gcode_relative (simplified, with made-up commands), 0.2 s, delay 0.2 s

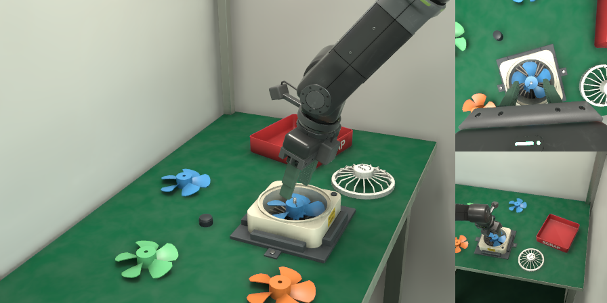R 527 -78 86, 29 -4 -96, -17 -99 0, 50. Camera 189 752 584, 45 -78 -43, -88 -47 -5

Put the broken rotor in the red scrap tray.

G91 G1 X-0.2 Y0.4 Z-10.7
